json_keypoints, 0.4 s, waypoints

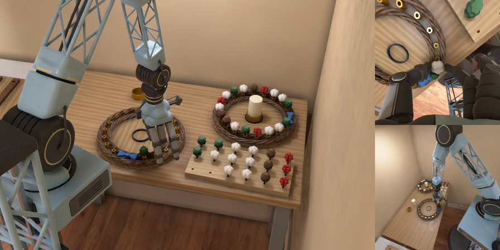R 536 26 98, 0 0 -100, -45 -89 0, 26, tips 0 -25 175, 30 95 176, 0 24 178, -30 95 176. Base. Camera -499 -821 1271, 63 44 -64, 57 -82 1
{"arm": {"points": [536.5, 25.8, 218.0, 546.4, 46.7, 98.0, 525.4, 5.6, 98.0], "thumb": [0.0, -25.3, 175.2], "index": [30.3, 95.3, 175.6], "middle": [0.0, 24.2, 177.6], "ring": [-30.3, 95.3, 175.6]}, "base": [0.0, 0.0, 0.000]}

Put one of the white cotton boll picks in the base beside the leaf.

{"arm": {"points": [536.1, 25.3, 208.2, 542.7, 39.5, 88.2, 528.5, 11.7, 88.2], "thumb": [0.0, -3.7, 166.9], "index": [30.3, 95.4, 175.5], "middle": [0.0, -9.2, 163.1], "ring": [-30.3, 95.4, 175.5]}}
